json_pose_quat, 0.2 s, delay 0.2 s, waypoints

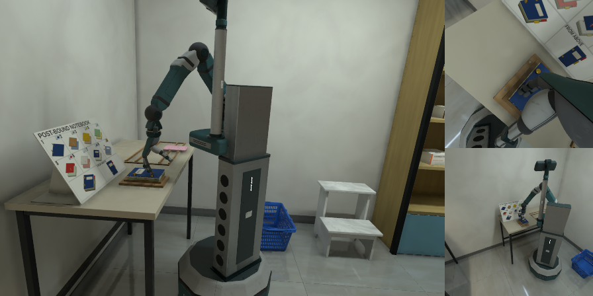R 24 417 90, -40 -44 -80, 53 60 -60, 92, tips 16 -8 124, 19 97 126, 3 102 125. Base. Camera -1004 956 477, 73 -64 -25, -65 -76 6
{"arm": {"position": [0.024, 0.417, 0.090], "rotation": [0.114, -0.338, -0.887, 0.294], "gripper": 0.092, "thumb": [0.016, -0.008, 0.124], "index": [0.019, 0.097, 0.126], "middle": [0.003, 0.102, 0.125]}, "base": [0.000, 0.000, 0.000]}

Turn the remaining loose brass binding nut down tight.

{"arm": {"position": [0.011, 0.451, 0.085], "rotation": [0.233, -0.694, -0.647, 0.214], "gripper": 0.096, "thumb": [0.016, -0.008, 0.125], "index": [0.026, 0.115, 0.121], "middle": [0.005, 0.101, 0.125]}, "base": [0.000, 0.000, 0.001]}
